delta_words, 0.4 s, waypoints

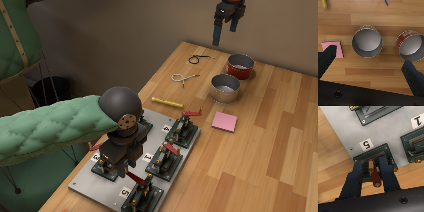R -69 613 420, 0 100 0, 62 0 78, 28. L 235 498 884, 0 100 0, 62 0 79, 110. Camera 744, 1 69 73, 100 -2 0

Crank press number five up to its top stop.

R left 1 near 1 close 28 L right 0 tipaway 0
